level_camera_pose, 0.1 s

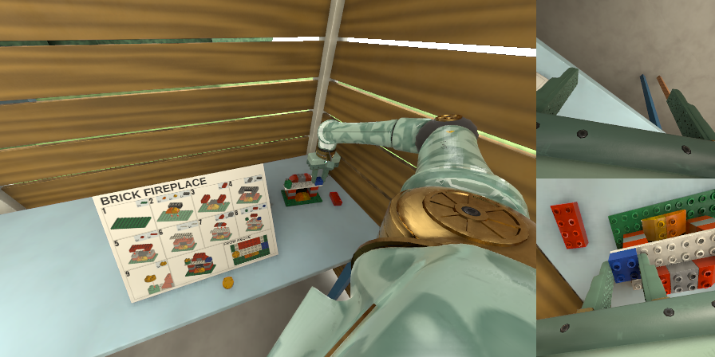R 208 478 563, 0 100 1, -99 0 -17, 31. L -382 299 -132, 0 100 0, -66 0 -75, 110. Base. Head -48 40. Camera 1308, 0 64 77, 100 0 0
R552619391500600501401500483031 L405575217500600500434500425110 B500500500 E500500

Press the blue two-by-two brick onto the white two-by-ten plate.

R552620391500600500401500483046
